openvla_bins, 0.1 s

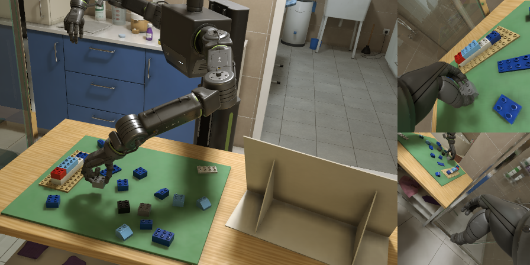R -484 -377 1615, -9 88 47, -12 46 -88, 53, tips 13 6 104, 20 72 106, 6 72 105, -8 34 55, -18 33 50. L -284 132 1148, -9 88 47, 99 13 -6, 26, tips 13 -18 105, 20 -57 105, 5 -57 105, -8 -34 51, -18 -33 46. Base. Camera 742, 9 -88 -47

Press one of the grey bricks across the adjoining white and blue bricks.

128 128 128 128 128 128 168 128 128 128 128 128 128 128 128 128 128 128 128 128 128 128 118 118 137 127 132 130 36 128 127 127 128 128 128 128 128 128 128 128 127 128 128 127 128 128 128
